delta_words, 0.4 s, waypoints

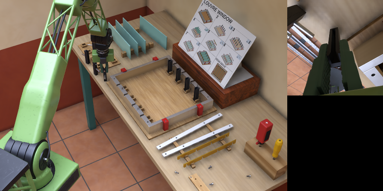R -221 1447 1711, 0 100 0, 100 0 8, 16. Base. Camera 1493, 0 69 73, 100 1 0

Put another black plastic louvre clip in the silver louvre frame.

R up 11 tipaway 0 close 15 B500500500
